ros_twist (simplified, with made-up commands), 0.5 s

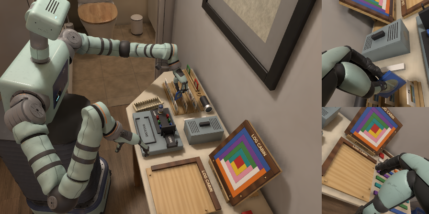R 458 -297 259, 0 0 -100, 100 0 0, 81, tips 13 -10 103, 18 89 104, 3 90 105. L 631 173 136, -1 -8 -100, -78 62 -4, 2, tips 13 -32 104, 18 -46 105, 4 -47 105. Base. Camera 553 -830 1013, -1 71 -71, 100 5 5

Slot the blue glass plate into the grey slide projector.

right_twist: {linear: {x: 0.000, y: -0.001, z: 0.000}, angular: {x: 0.00, y: 0.00, z: 0.00}}
right_gripper: {position: 0.081}
right_thumb: {thumb_x: 0.000, thumb_y: 0.000, thumb_z: 0.000}
right_index: {index_x: 0.000, index_y: 0.000, index_z: 0.000}
right_middle: {middle_x: 0.000, middle_y: 0.000, middle_z: 0.000}
left_twist: {linear: {x: -0.068, y: -0.209, z: 0.000}, angular: {x: -0.04, y: 0.03, z: -0.68}}
left_gripper: {position: 0.000}
left_thumb: {thumb_x: 0.000, thumb_y: 0.000, thumb_z: 0.000}
left_index: {index_x: 0.000, index_y: 0.000, index_z: 0.000}
left_middle: {middle_x: 0.000, middle_y: 0.000, middle_z: 0.000}
cmd_vel: {linear: {x: 0.000, y: 0.000}, angular: {z: 0.000}}
